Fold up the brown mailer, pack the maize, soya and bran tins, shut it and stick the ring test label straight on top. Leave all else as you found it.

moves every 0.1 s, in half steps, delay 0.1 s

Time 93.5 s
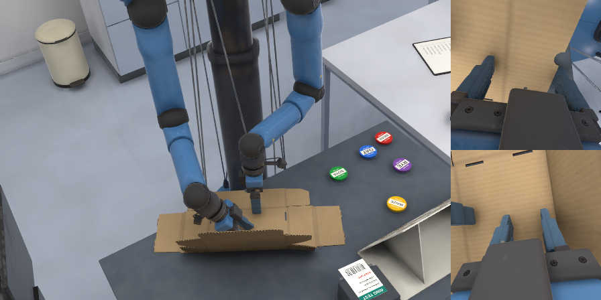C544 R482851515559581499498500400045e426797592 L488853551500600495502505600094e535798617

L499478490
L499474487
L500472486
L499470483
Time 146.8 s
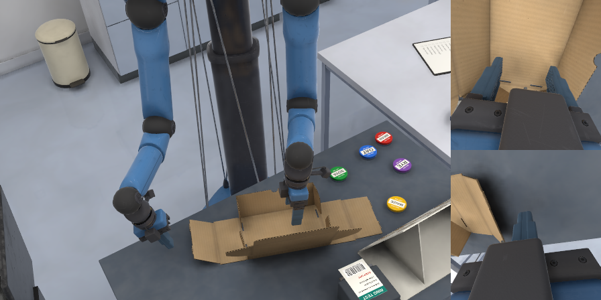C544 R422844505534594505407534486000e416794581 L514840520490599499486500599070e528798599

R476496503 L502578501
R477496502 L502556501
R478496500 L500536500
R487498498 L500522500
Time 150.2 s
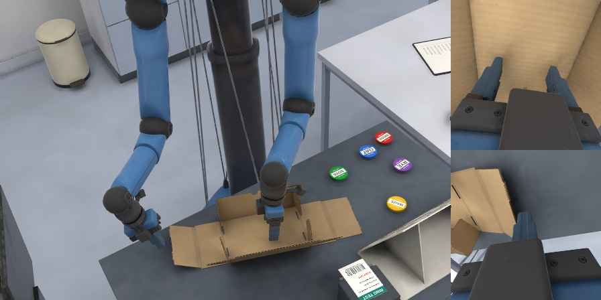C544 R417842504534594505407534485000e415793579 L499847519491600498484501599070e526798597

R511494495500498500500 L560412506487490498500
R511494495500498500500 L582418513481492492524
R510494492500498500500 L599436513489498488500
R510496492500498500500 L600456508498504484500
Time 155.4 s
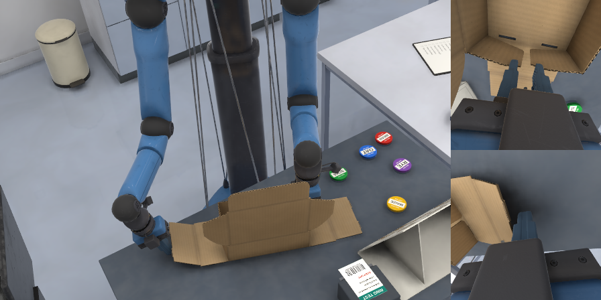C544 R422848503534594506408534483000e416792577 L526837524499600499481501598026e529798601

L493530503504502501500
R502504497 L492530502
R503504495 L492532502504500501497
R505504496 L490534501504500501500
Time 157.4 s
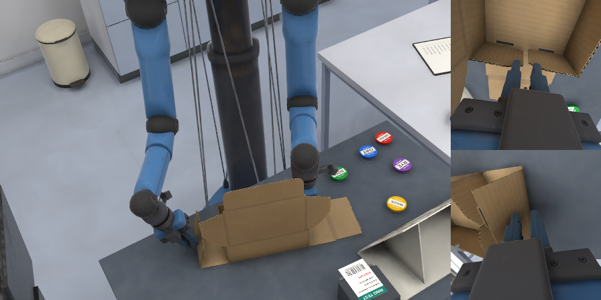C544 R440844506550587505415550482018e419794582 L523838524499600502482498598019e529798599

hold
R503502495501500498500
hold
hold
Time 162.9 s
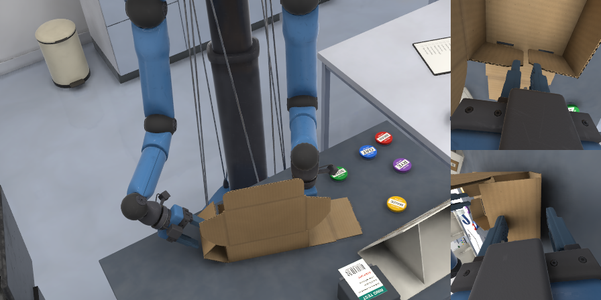C544 R449838506574567502435572476076e418794583 L523838524498600502482498598019e529798599

R500510493503498492500
R506508494503498485500
R508508496503498481500
R509510497505496482500
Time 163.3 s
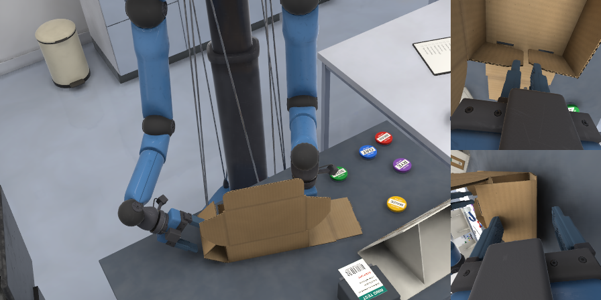C544 R449840506581558505445580477078e416793580 L523838524498600502482498598019e529798599

R509508497505496482500
R509508497504498483500
R505506496501500491500
R503504495499500497500
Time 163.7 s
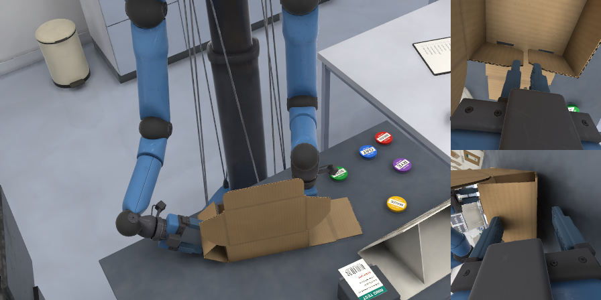C544 R450841506587549507453585477078e415792577 L523838524498600502482498598019e529798599

hold
hold
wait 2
L502502497500500500500
hold
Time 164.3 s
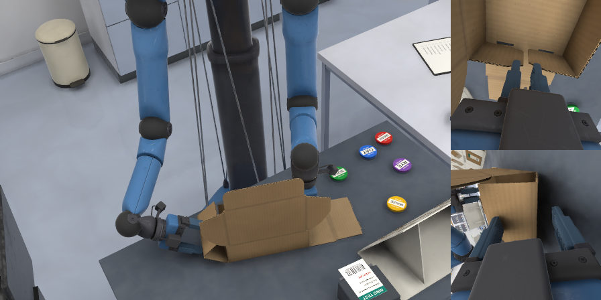C544 R450841506587549508454586477078e415792577 L523837523498600501482498598022e529798599

hold
hold
L500510500
L500500500
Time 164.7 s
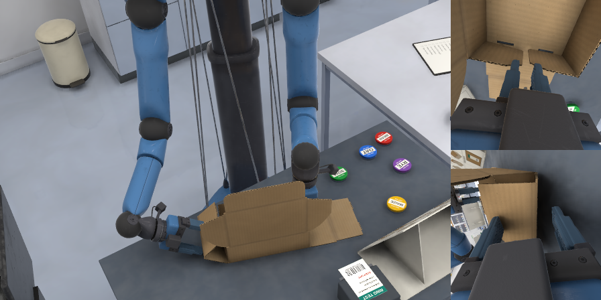C544 R450841505587549508454586477078e415792577 L523837523498600501482498598022e529798599

hold
hold
hold
L500500500
hold
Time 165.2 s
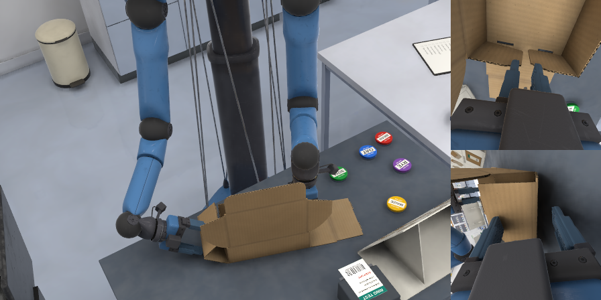C544 R451841505587549508454586477078e415792577 L523836523498600502482498598022e529798599

hold
hold
R503496502500500500477 L501518503501500498504
R506492506 L501532506
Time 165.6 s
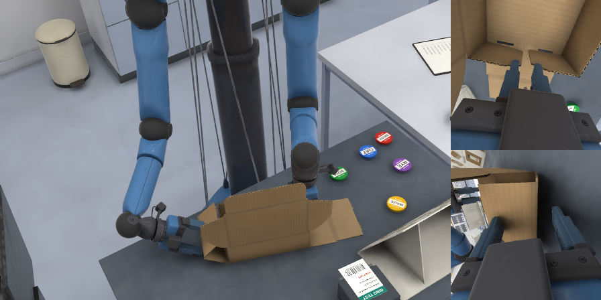C544 R451841505587549508454586477078e415792577 L523837523499600502482498598022e529798599

R507492507498502499500 L501532506503500499500
R509492504497502501478
R512494500497502505500
R514492500493504510500
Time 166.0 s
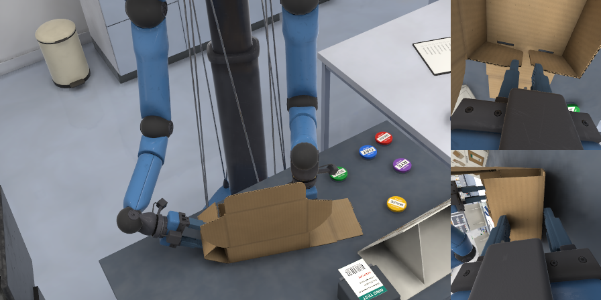C544 R452838507587550506453585477054e416793581 L523837523499600501481499598023e529798599

R519490500490504519500
R524490499487506527493
R526490500485508531500
R526490500485508531497
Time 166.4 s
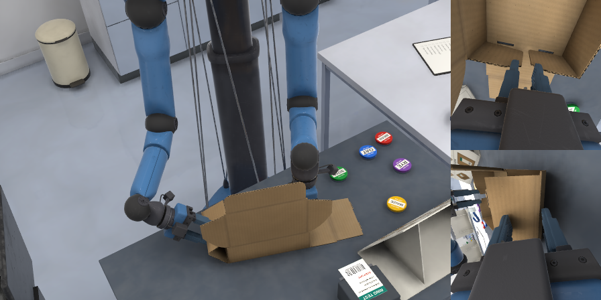C544 R456836508577563497439574472047e420796590 L523837523499600501481499598023e529798599

R526492500486508532500
R524494499485510531496
R522494500483510529500
R521496502483510529500
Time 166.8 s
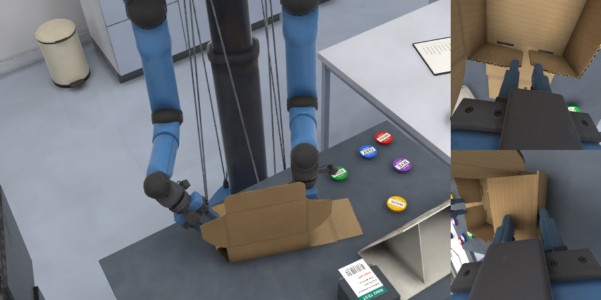C544 R461834509560578483421553469041e422798598 L523837523499600501481499598023e529798599

R521498502487510530500
R519502503493512529497
R515510503495512530500
R511518502496512531500
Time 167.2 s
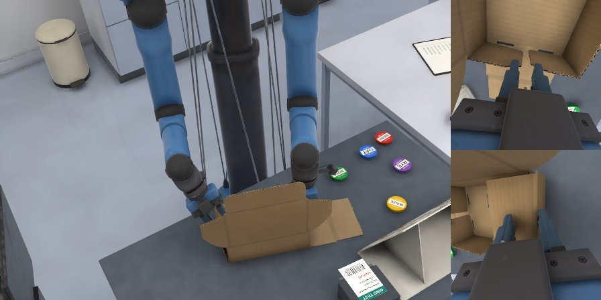C544 R465833510539588471409531473038e424798603 L523837523499600501481499598023e529798599

R506526502497512529500
R503532499496510528500
R499534497496508524500
R499536497498506518492
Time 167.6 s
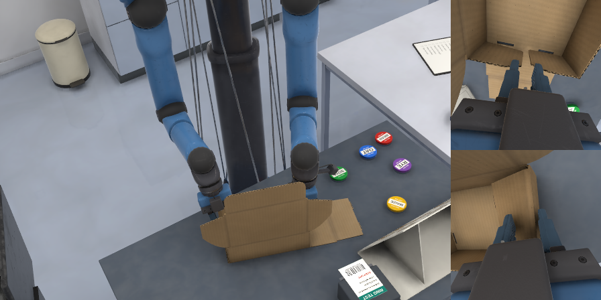C544 R466839511516592465403509480038e425798603 L523837523499600501481499598023e529798599

R499536497500506514500
R498536496501504510484
R498534496
R498530496501500503476
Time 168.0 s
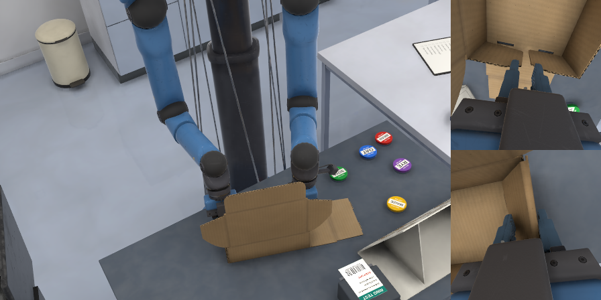C544 R465846511507593464401501483035e425798603 L523837523499600501481499598023e529798599

R498522496
R495524497501500503500
R491526496
R489526495
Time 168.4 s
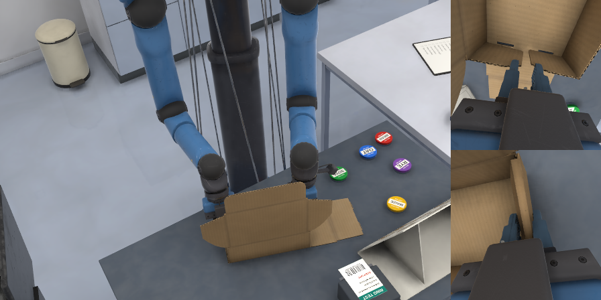C544 R464846511510593464402504483022e425798603 L523837523499600501481499598023e529798599

hold
R491528496
R491528496502502508490
hold
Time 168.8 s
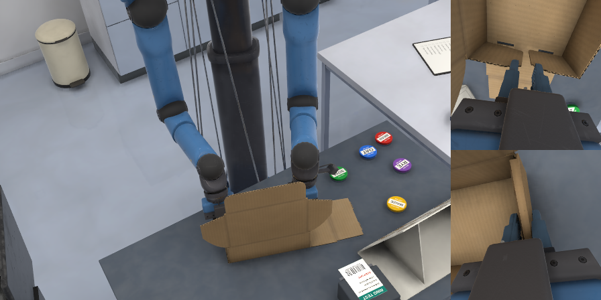C544 R464846511510593463402504483020e425798603 L523837523498600501481499598023e529798599

hold
hold
R495526497502500508496
hold
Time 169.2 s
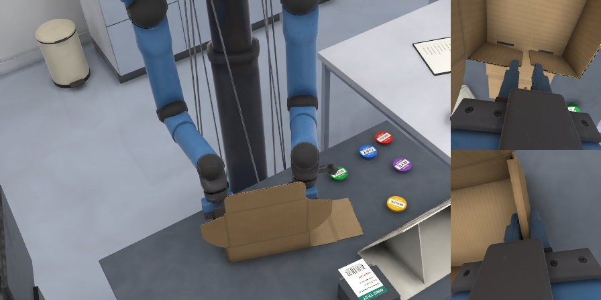C544 R463846510508593463401502484016e425798603 L523837523499600501481499598023e529798599

hold
R496526495501500506510 L502532504
R497524493502500504507
R502504489 L502532504
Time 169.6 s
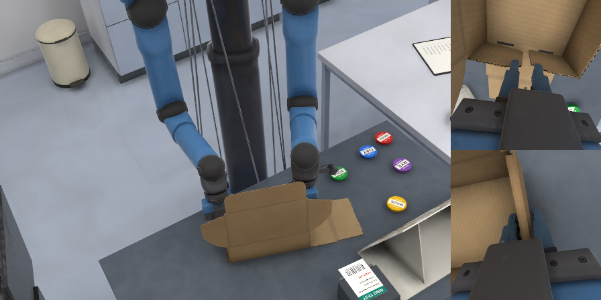C544 R463849511507593464401501483027e425798603 L523837523499600501481499598023e529798599

R501500491501500503495 L501534503
R501506491
R498514492499500502497
R497522493
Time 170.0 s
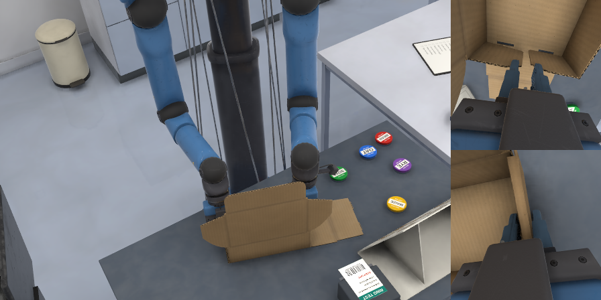C544 R464849510506593464401500483021e425798602 L523837523499600501481499598023e529798599

R497526493502500501490
R497522493502500501490
R501522496501500503492
R501522496502500504493
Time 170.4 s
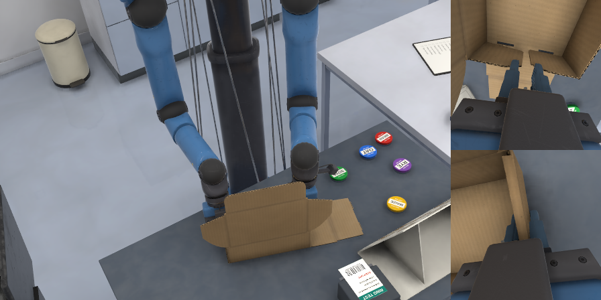C544 R463850510507593463401501483015e425798603 L523837523499600501481499598023e529798599

R501520496503500502493
hold
hold
R502518497502500501493 L503534502
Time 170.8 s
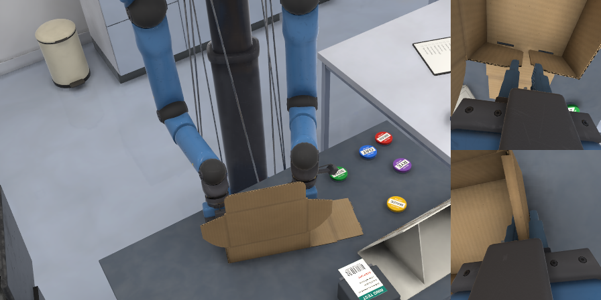C544 R463851510506593463401500483013e425798602 L523837523499600501481499598023e529798599

R502520497503500499494
R502524497503500499494
R502530497
R502534497
